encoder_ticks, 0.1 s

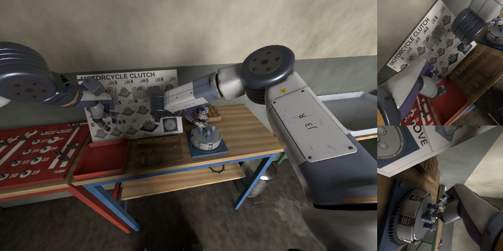R joints 111 5 -124 82 -102 113 -99, 563 -165 933, -35 -68 -64, 85 -52 9, 9, tips 15 30 124, 16 65 125, 6 43 74, -9 40 65, -21 39 59. L joints 119 57 -97 121 84 -73 53, 497 176 1033, 0 0 -100, -97 26 0, 11, tips 15 -28 124, 15 -66 126, 7 -43 74, -10 -40 66, -22 -39 59. Torso joints 585. Base. Camera 133 -15 1305, 75 -13 -65, -18 -98 0
3307,2104,633,2976,893,3335,918,9,15,30,124,16,65,125,6,43,74,-9,40,65,-21,39,59,3400,2691,949,3427,3000,1215,2647,11,15,-28,124,15,-66,126,7,-43,74,-10,-40,66,-22,-39,59,585,0,0,2048

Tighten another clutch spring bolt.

3307,2103,632,2976,893,3335,919,11,17,29,125,15,65,125,6,43,74,-10,41,66,-21,39,60,3400,2691,949,3427,3001,1215,2647,12,15,-28,124,15,-66,126,7,-43,74,-10,-40,66,-21,-39,60,585,0,0,2048
